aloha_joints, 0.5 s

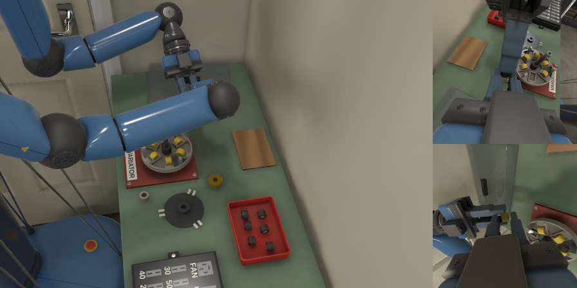R joints -35 34 58 45 -89 5, 455 236 128, -36 61 -71, 36 -61 -71, 25. L joints 36 -3 103 54 -100 -85, 442 259 113, 41 -69 -59, -86 -51 0, 18. Torso joints 777. Base. Camera 603 -538 908, -7 64 -76, 99 16 3
[0.630, -0.058, 1.806, 0.951, -1.753, -1.486, 0.19, -0.607, 0.598, 1.009, 0.783, -1.545, 0.081, 0.26, 0.777, 0.000, 0.000, 0.000]

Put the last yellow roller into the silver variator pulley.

[0.629, -0.057, 1.804, 0.951, -1.752, -1.486, 0.30, -0.607, 0.594, 1.014, 0.782, -1.538, 0.089, 0.00, 0.777, 0.000, 0.000, 0.000]
